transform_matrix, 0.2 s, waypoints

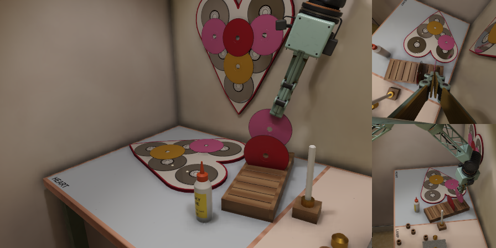R 894 21 183, -6 33 -94, 96 28 4, 0. Camera 192 -330 411, 67 67 -32, 69 -72 -6
matrix: -0.282 0.958 -0.056 0.894 0.899 0.284 0.333 0.021 0.335 0.044 -0.941 0.183; gripper: 0.000

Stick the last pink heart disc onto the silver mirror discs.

matrix: -0.152 0.984 -0.090 0.886 0.917 0.174 0.358 0.041 0.368 -0.028 -0.929 0.202
